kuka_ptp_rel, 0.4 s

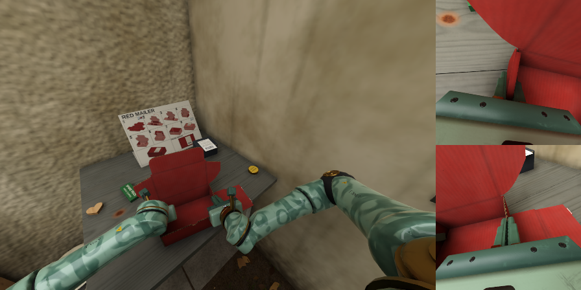R joints 62 47 -100 123 10 -95 131, 493 -187 53, 90 -2 -44, -3 -100 -2, 2. L joints 61 16 -78 97 55 -103 107, 524 23 24, 53 -1 -85, -3 -100 0, 9. Torso joints 302. Base. Head -26 34. Camera 160 -38 557, 75 -36 -56, -43 -90 0

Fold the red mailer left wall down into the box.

R: PTP_REL {A1 0.05, A2 0.02, A3 -0.01, A4 0.00, A5 0.33, A6 0.02, A7 -0.37}
R: GRIP(30.4)
L: PTP_REL {A1 -0.01, A2 0.01, A3 0.02, A4 -0.11, A5 -0.02, A6 0.14, A7 -0.12}
L: GRIP(0.0)
